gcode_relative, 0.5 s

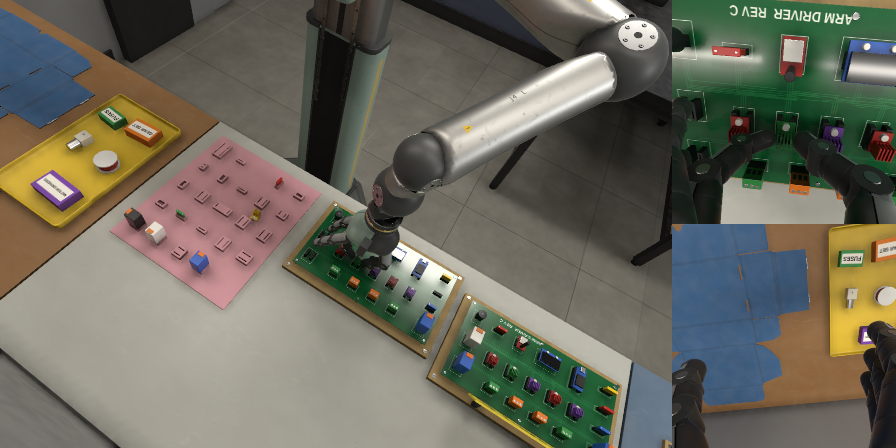R 536 -448 333, 0 0 -100, 0 100 0, 126, tips 0 -75 145, 23 74 147, 0 74 147, -23 74 147. L 419 393 47, 1 -8 -100, -5 100 -8, 13, tips 0 16 144, 23 -79 145, 0 -15 146, -23 -86 142. Base. Camera 795 484 728, -51 -21 -84, -56 82 13

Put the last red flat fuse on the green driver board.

T2 G91 G1 X-9.3 Y-34.5 Z27.8 A0.0 B0.0 C0.0 S17.6
T2 M100 (index) 0.0 -18.7 -12.0
T2 M100 (middle) 0.0 -1.0 0.0
T2 M100 (ring) 0.0 -13.0 -9.7
